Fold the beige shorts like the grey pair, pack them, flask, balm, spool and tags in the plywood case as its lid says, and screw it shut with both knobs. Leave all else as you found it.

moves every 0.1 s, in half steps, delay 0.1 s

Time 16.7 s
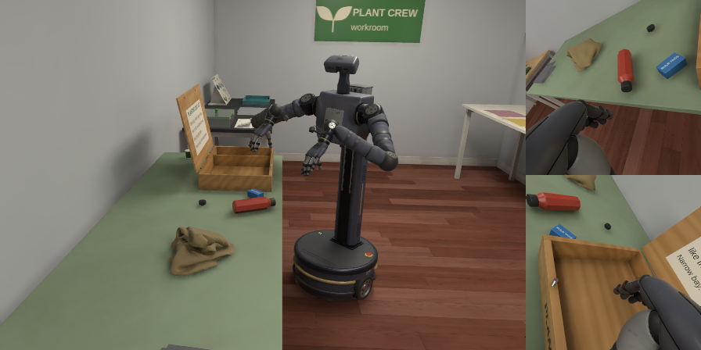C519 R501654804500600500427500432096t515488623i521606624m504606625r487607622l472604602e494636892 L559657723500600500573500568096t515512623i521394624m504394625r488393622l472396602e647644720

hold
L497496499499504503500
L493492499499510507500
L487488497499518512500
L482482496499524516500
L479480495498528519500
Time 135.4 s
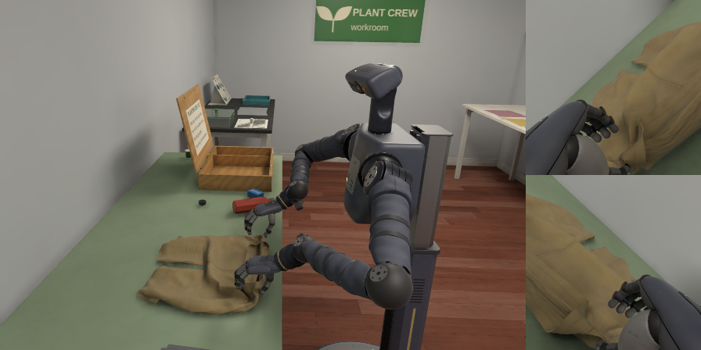C519 R494677606477597495405476481050t515515624i521579625m504580625r487580622l472582609e545625692 L491677518477597506593524473050t515486624i521421625m504421625r488420621l472418609e563622438

R465420520504490482500t500497500e484428517 L465418484495510482500t500503500i500497500m500497500
R463418521504490487500t500496500i500504500m500503500r500504500l500503500e488428515 L461418486497508486500t500503500i500497500m500496500r500496500l500496500
R459418521504492489500t500497500i500503500m500503500l500502500 L457420486496508488500t500503500i500497500m500497500r500497500
R460418518503492487500t500497500i500503500r500503500l500502500 L461418489496510488500l501498500
R464418518503492487500 L463416489496510488500t500502500e463476507
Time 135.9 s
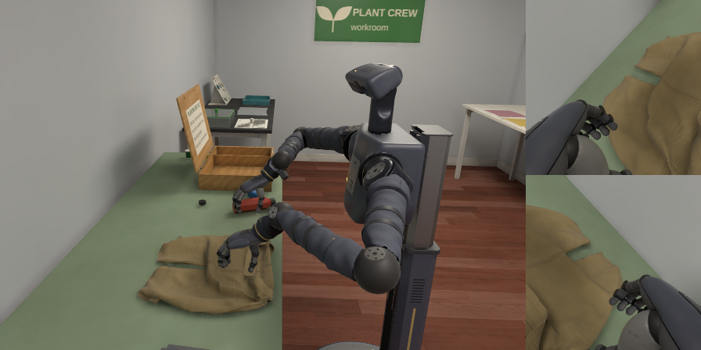C519 R485655611490599498405490472058t515510624i521584625m504584625r487584622l472586609e542608695 L481655514491600503593510464058t515490625i521416625m504416625r488416621l472414609e555614438

R472416516504492489500 L470414490497508490500
R478412513504492489500 L478412491497506490500
R483410511502492490500 L482410491497506490500
R487410509503494492500 L484410490496506493500
R487414509504494491500 L487414491496506493500
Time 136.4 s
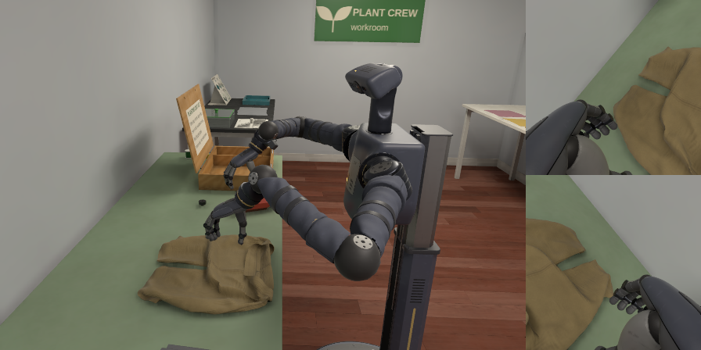C519 R479631615499600500406499465060t515509624i521584625m504584625r487585622l472587609e539597695 L475631511499600500591501458060t515491625i521416625m504416625r488416621l473413609e545608441

R488420508504494491500e485458488 L487420493495508491500
R490430507503496492500 L488430495496506493500
R491442505502496495500 L491442496497504495500
R495466503 L496466497
hold
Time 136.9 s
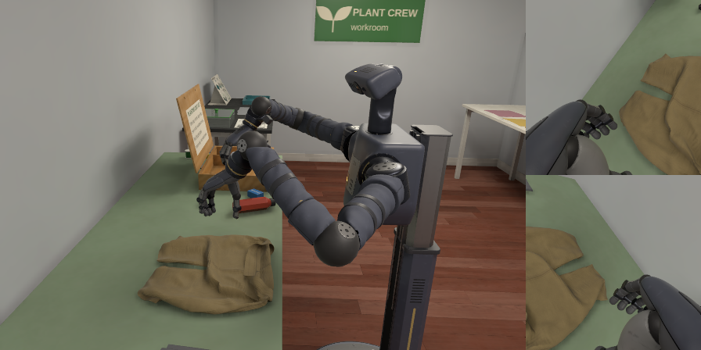C519 R477615617505600502408505461060t515509624i521584625m504584625r487585622l472587609e536589692 L472614509505600497589495454060t515491625i521416625m504416625r488416621l473413609e536604446

L500500500
R500500500
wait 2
B504500500
B516500500
B531500500
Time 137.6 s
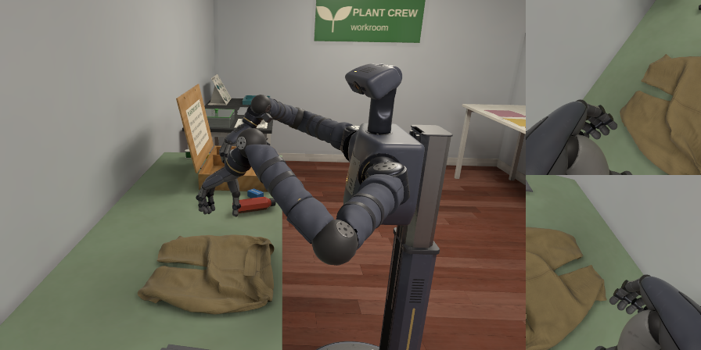C519 R475614617504600502408505462060t515509624i521584625m504584625r487585622l472587609e533589692 L471614509504600497589495454060t515491625i521416625m504416625r488416621l473413609e534604446

B545500500
B552500500
B552500500
B545500500
B533500500
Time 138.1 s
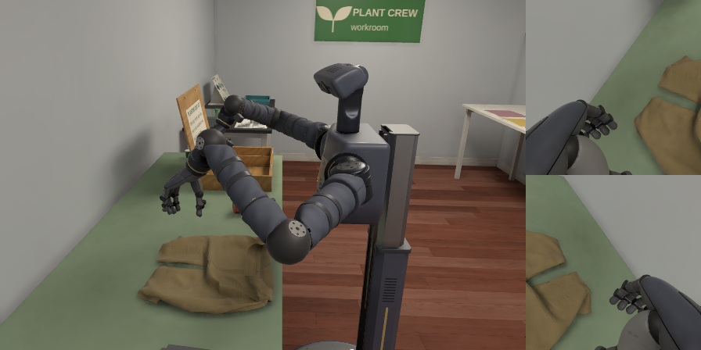C519 R448615618505600502408506462060t515509624i521584625m504584625r487585622l472587609e508589692 L443615510505600497589494454060t515491625i521416625m504416625r488416621l473413609e508604446

B517500500
hold
hold
hold
hold
